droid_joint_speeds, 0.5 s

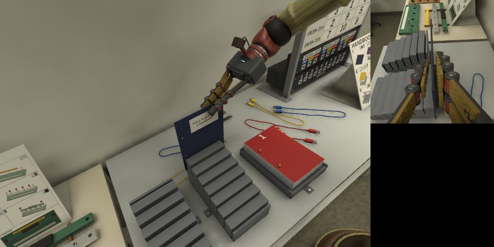R joints -16 13 51 65 75 56 61, 647 409 296, 7 85 -52, 100 -8 0, 12. Torso joints 261. Base. Camera 304 688 630, 67 -36 -65, -58 -80 -15

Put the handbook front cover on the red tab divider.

[0.00, -0.05, 0.11, -0.09, -0.02, 0.01, 0.04, 1.00, 0.000, 0.000, 0.000, 0.000]
